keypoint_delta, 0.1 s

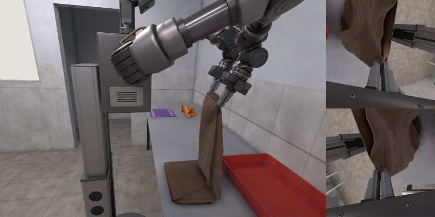R 250 166 628, -42 91 7, 91 42 3, 4. L 249 148 777, -41 91 -9, -91 -42 0, 5. Base. Camera 638, 1 30 95, 100 -4 0

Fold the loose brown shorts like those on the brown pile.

R476513499503502500495499499 L475512500504502500495498500 B500500500
